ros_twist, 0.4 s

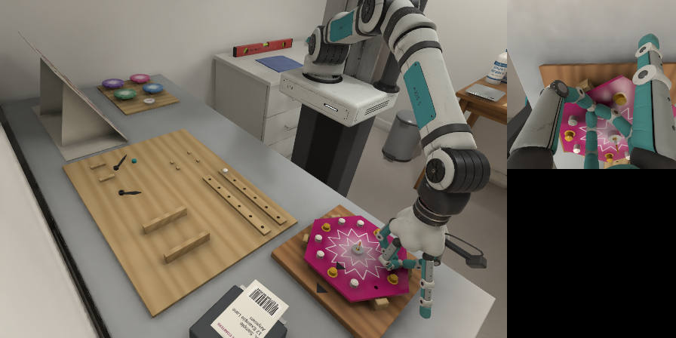R 451 567 853, 0 0 -100, 58 -82 0, 10, tips 0 -12 132, 100 -33 140, 7 11 132, -8 11 132, -89 -29 145. Base. Camera 975 635 1378, -56 -57 -60, -75 65 8

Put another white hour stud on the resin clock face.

twist: {linear: {x: 0.000, y: 0.000, z: -0.007}, angular: {x: 0.00, y: 0.00, z: 0.00}}
gripper: {position: 0.011}
thumb: {thumb_x: 0.000, thumb_y: -0.037, thumb_z: 0.030}
index: {index_x: 0.000, index_y: 0.000, index_z: 0.000}
middle: {middle_x: 0.020, middle_y: 0.033, middle_z: 0.028}
ring: {ring_x: -0.025, ring_y: 0.030, ring_z: 0.028}
little: {little_x: 0.000, little_y: 0.000, little_z: 0.000}
cmd_vel: {linear: {x: 0.000, y: 0.000}, angular: {z: 0.000}}
